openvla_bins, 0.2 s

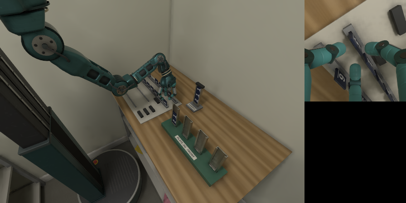R 88 -31 919, -3 76 65, -87 -35 36, 32, tips 0 -25 152, 21 12 153, -21 12 153. Base. Camera 1551, -5 -72 -69

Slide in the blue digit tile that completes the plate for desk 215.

128 134 135 128 128 128 39 128 132 128 123 125 129 131 125 128 128 128 128
